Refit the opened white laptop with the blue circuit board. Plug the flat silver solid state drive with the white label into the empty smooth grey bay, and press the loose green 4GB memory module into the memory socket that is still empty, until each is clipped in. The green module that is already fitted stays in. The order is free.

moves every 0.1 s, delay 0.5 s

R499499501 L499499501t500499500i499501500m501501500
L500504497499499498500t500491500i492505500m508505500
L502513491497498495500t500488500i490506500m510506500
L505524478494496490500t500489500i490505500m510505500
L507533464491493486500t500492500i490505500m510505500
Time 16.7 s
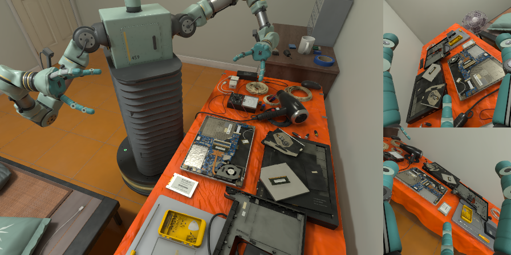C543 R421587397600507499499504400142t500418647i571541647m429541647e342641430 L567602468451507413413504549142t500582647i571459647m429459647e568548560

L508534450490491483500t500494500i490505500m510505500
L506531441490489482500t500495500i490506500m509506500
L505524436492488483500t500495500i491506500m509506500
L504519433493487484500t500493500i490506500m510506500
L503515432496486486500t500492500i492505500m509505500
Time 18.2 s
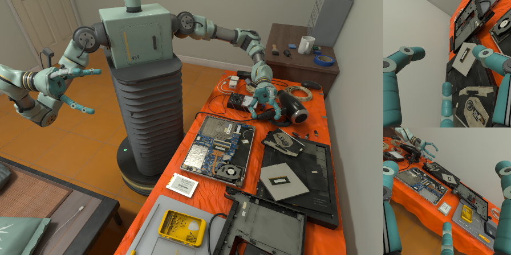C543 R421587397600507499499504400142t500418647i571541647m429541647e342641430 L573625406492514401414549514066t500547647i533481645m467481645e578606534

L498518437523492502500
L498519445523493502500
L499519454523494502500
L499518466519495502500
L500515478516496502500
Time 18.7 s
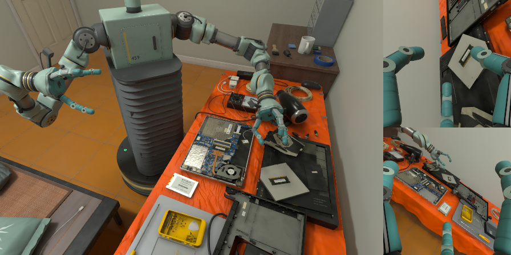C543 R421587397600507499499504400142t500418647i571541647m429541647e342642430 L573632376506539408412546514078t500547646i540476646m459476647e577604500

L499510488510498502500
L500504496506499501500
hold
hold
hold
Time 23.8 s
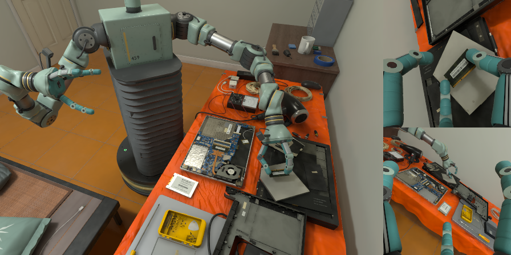C543 R420587397600507499499504400142t500418647i571541647m429541647e342642430 L571643363506564423410537523057t500540646i527484644m469478646e570598479

L458505546500513502500
L458507545500513501500
L458509544500513501500
L462512540501512501500
L468513534501511501500
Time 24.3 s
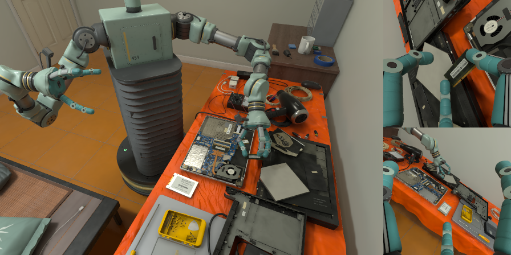C543 R420587397600507499499504400142t500418647i571541647m429541647e342642430 L553644382492564423415536539057t500540646i527484644m469478646e576599495

L477514525501508501500
L485512517500506501500
L492508509
hold
L498500502500501500500
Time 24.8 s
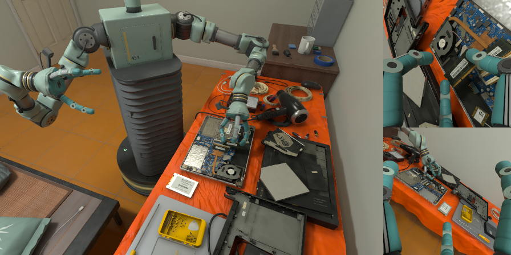C543 R420587397600507499499504400142t500418647i571541647m429541647e342642430 L538648398479564426422534552057t500540646i527484644m469478646e579601506

hold
hold
hold
L500505500
L500510500501500500500
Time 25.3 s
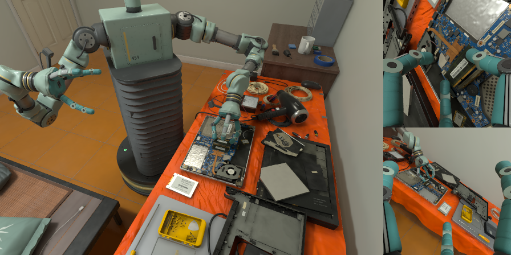C543 R421587397600507499499504400142t500418647i571541647m429541647e342641430 L532652404473564428425534557057t500540646i527484644m469478646e579603509

L499512500
L500508500
L500505501
L500504501
L499504501
hold
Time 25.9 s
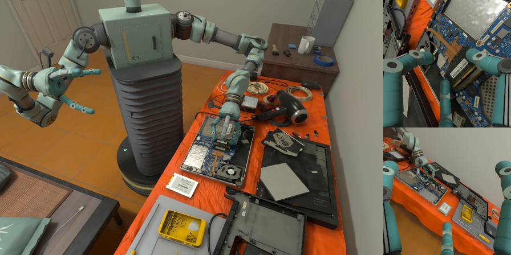C543 R420587397600507499499504400142t500418647i571541647m429541647e342641430 L532654403473564428426533558057t500540646i527484644m469478646e578604508

hold
L500500501e500497497
hold
hold
hold
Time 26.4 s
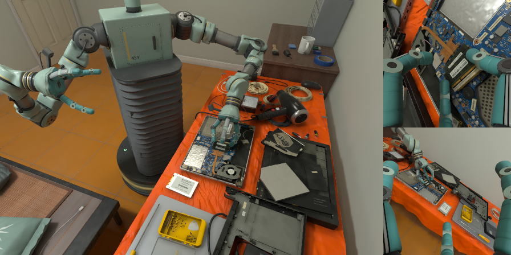C543 R420587397600507499499504400142t500418647i571541647m429541647e342641430 L532656403473564428426533558056t500540646i527484644m470477646e578605508

hold
Lt500496499i501500501m503506499
Lt500501500i507496502m498502501
Lt500507500i513493502m491499501
Lt500509500i513492501m489497501
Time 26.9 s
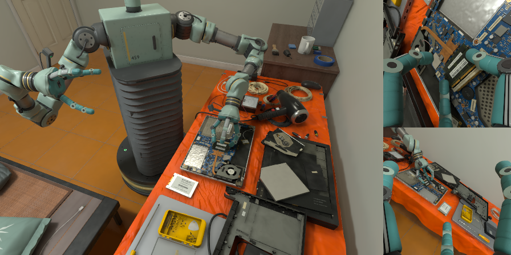C543 R420587397600507499499504400142t500418647i571541647m429541647e342641430 L532656403473564428426533558056t500540646i527484644m470477646e578604508

Lt500510500m488497500
Lt500510501i505497500m489499500
Lt500510501m494501500
Lt500511501m499501500
Lt500511501
L498501502t500512501m502500500
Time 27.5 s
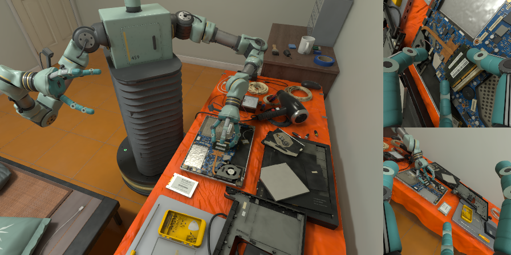C543 R420587397600507499499504400142t500418647i571541647m429541647e342641430 L532656403473564428426533558071t500542646i539478646m463475647e578604508

Lt500513501
L498500502
L497497502501501499500t500514500
L496494502501502497500t500514500
L495490501502503495500t500514500
L496486499502504494500t500498500
L497488499502503495500t500491500
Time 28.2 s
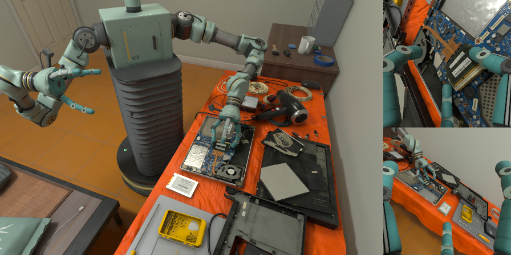C543 R421587397600507499499504400142t500418647i571541647m429541647e342641430 L533656403473564428425533558079t500545647i542476646m458475646e578604508

L498492500
L499496501501501498500t500495500
L499498501t500498500
hold
hold
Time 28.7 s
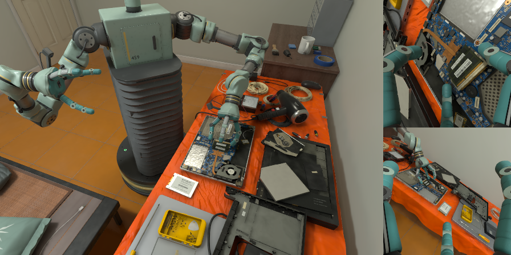C543 R420587397600507499499504400142t500418647i571541647m429541647e342641430 L531653403474567431430536561085t500554647i542476646m458475646e579601505

hold
hold
L500500501t500492500i493504500m507504500
L500501502t500488500i490506500m510506500
L500502503t500488500i490506500m510506500
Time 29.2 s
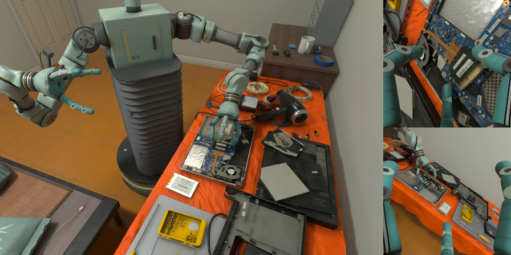C543 R420587397600507499499504400142t500418647i571541647m429541647e342641430 L531652403475569432431536562081t500549647i542476646m458475646e579600505

L501502503t500488500i490506500m510506500
L501502503t500495499i494504499m506504499
L501502502499500500500t500480493i475515490m525515490
L500503503t500497500i497502500m503502500
L500502503t500484495i482510492m518510492
L500502503t500507503i509494504m491495504
L500502502
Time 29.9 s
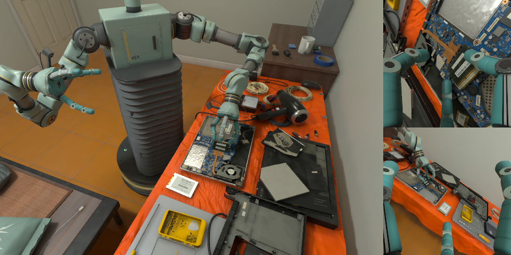C543 R420587397600507499499504400142t500418647i571541647m429541647e342641430 L531653404475569432431536562053t500533647i530483647m470482647e579601505

L500503502
L500504501m495497502
L500506501i502499501
L500506501
L500507501
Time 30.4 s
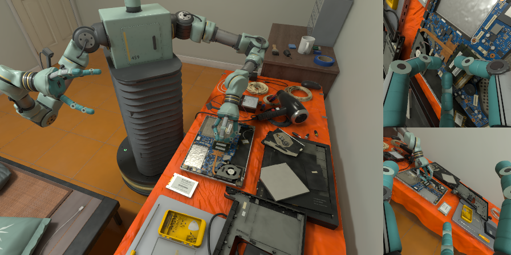C543 R420587397600507499499504400142t500418647i571541647m429541647e342641430 L532655404475568431431537562027t500523644i518490643m482490643e579602506

L499507501
L499510501
L500513501m498501501
L501515501t500503502m497502501
L502517500501500500500m496503501
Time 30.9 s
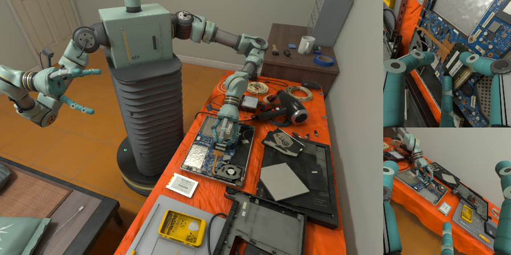C543 R420587397600507499499504400142t500418647i571541647m429541647e342641430 L532657404475568431431537562043t500530646i526485647m475485646e578603506

L502517500t500506503m495503501
Lt500507503m494503501
L503510500t500509504
L503504500t500510504m492504502
L503497500t500511504
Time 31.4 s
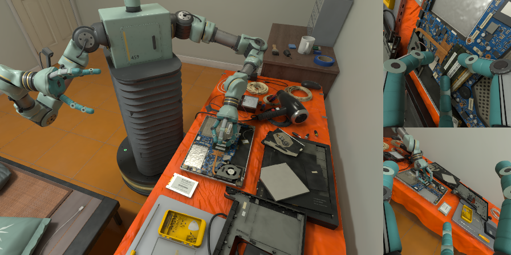C543 R420587397600507499499504400142t500418647i571541647m429541647e342641430 L531658405474567431431537562040t500526645i526485647m478482646e578604507

L502492499t500511504m491505502
L499491497t500510503m491504502
L496493495t500508502m492502501
L496497494t500503501
L497501495t500495499
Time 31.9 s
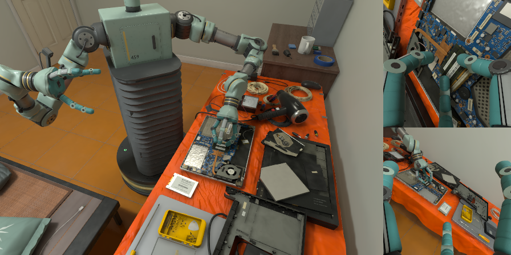C543 R420587397600507499499504400142t500418647i571541647m429541647e342641430 L531658405473567431431536562040t500526645i526485647m478484646e578603506

L499505496t500493498
L499506498
Lm498499501
Lm498498501
Lm497497502
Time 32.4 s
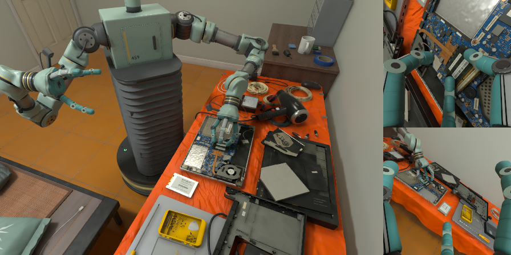C543 R420587397600507499499504400142t500418647i571541647m429541647e342641430 L531656402474568431431536562050t500536649i526485647m470489647e578603504

L499502500
Lm496497502
hold
L500499503
L502496509
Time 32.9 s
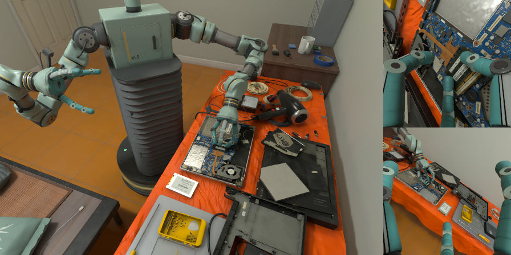C543 R420587397600507499499504400142t500418647i571541647m429541647e342641430 L531657402474568431431537562044t500530647i526485647m474486646e578604504

L503495511
L503497510
L502501505
L500503502
L500505501m499501500
L499507501
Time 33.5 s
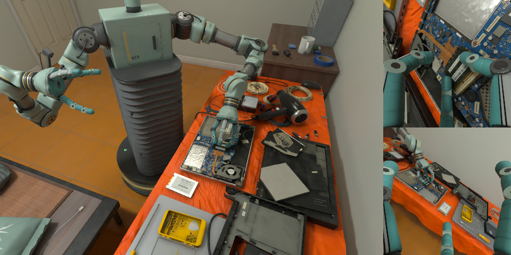C543 R420587397600507499499504400142t500418647i571541647m429541647e342641430 L531656403474568431431536562045t500530647i526485647m473484647e578603505

L499510500m498502500
L499514500
L500517500t500501500
L501519500t500502501m496504501
L502520500t500504502
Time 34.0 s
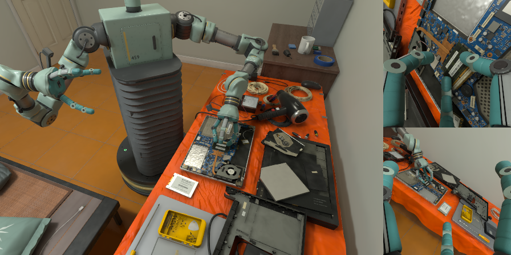C543 R420587397600507499499504400142t500418647i571541647m429541647e342641430 L532657405474568431431537562044t500529647i526485647m474483647e578603507

hold
L503515499t500507503
L503508499t500508504m492505502
L503501499t500510504m491506502
L503494499t500510504e502492498
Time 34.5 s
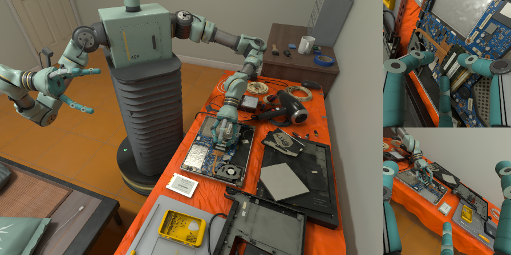C543 R420587397600507499499504400142t500418647i571541647m429541647e342641430 L531658405473567431430536562041t500526644i526485647m477481646e578604507

L501491498t500510504m489506502
L498492495
L496495494t500505501m492501501
L496500495t500497499m494500501
L497503496t500494498
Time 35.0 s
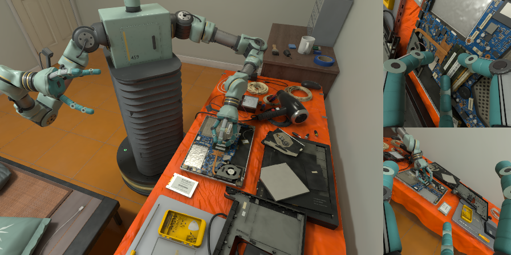C543 R420587397600507499499504400142t500418647i571541647m429541647e342641430 L532657405473568432431536563041t500529646i526485647m476486646e578603506

L498506497m496500500
L499506498m497499501
Lt500499499m497498501
Lm496497502
Lm496496502
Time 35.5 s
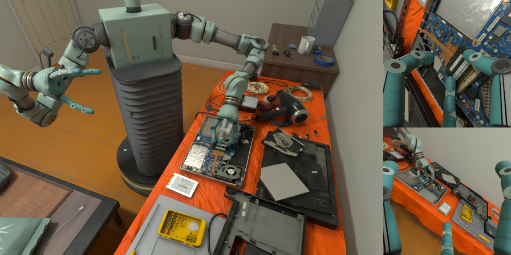C543 R420587397600507499499504400142t500418647i571541647m429541647e342641430 L531656402474568431431536562047t500533648i526485647m470490647e578602504

Lm495496502
L499502500m495496502
L499501501m494496502
L501498506m494496502
L503495510
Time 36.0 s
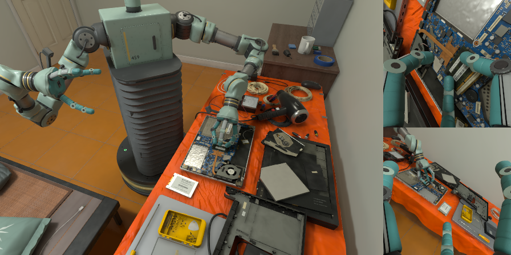C543 R420587397600507499499504400142t500418647i571541647m429541647e342641430 L531657402475568431431537562043t500530646i526485647m474488646e578603504

L504496510
L502499507
L501502503
L500504502m498501500
L500506501m498502500
L499509501m498503501
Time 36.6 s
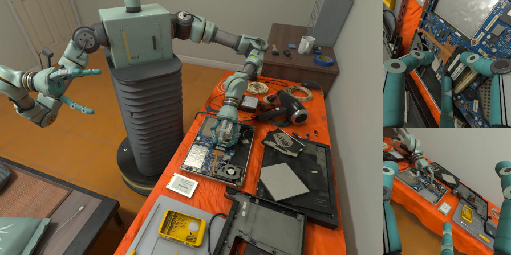C543 R420587397600507499499504400142t500418647i571541647m429541647e342641430 L531656404474568431431536562046t500530646i526485647m472483647e578602506

L499512501m497504501
L499516501
L500519500t500502501m496505501
L501521500t500503502
L502521500t500505503
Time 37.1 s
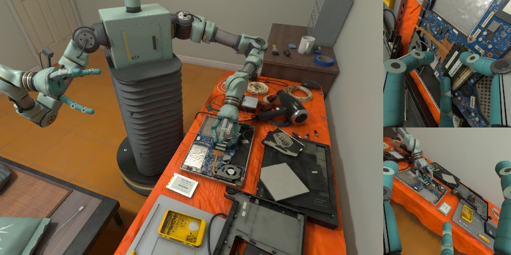C543 R420587397600507499499504400142t500418647i571541647m429541647e342641430 L532657405474568431431537562045t500529646i526485647m474481647e578603507

L503519499
L503512499t500509505m493507501
L503504499t500511505
L503497499t500512505m493508501
L502491498t500513505m492508501
